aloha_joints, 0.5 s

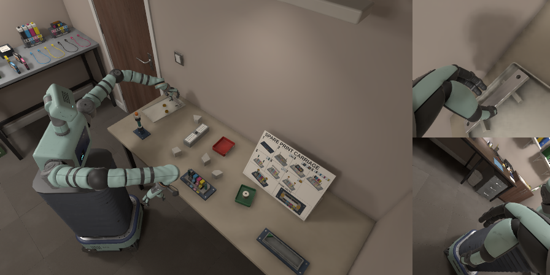R joints 119 50 -127 61 -98 140 -53, 522 -308 181, 0 0 -100, -95 -30 0, 63, tips 13 2 105, 18 77 106, 3 77 105. L joints 81 88 -101 68 -108 41 -139, 549 625 45, 0 0 -100, -78 -63 0, 32, tips 13 -17 104, 18 -62 105, 3 -62 105. Torso joints 224. Base. Camera 764 -925 1314, 1 67 -74, 100 -2 -1
[1.411, 1.536, -1.759, 1.194, -1.884, 0.708, -2.433, 0.40, 0.013, -0.017, 0.104, 0.018, -0.062, 0.105, 0.003, -0.062, 0.105, 2.084, 0.869, -2.223, 1.067, -1.714, 2.438, -0.933, 0.78, 0.013, 0.002, 0.105, 0.018, 0.077, 0.106, 0.003, 0.077, 0.105, 0.224, 0.000, 0.000, 0.000]

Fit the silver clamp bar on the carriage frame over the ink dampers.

[1.410, 1.508, -1.816, 1.175, -1.861, 0.652, -2.393, 0.40, 0.013, -0.017, 0.104, 0.018, -0.062, 0.105, 0.004, -0.062, 0.105, 2.075, 0.865, -2.221, 1.062, -1.712, 2.434, -0.931, 0.78, 0.013, 0.001, 0.105, 0.018, 0.077, 0.105, 0.003, 0.077, 0.105, 0.226, 0.000, 0.000, 0.000]
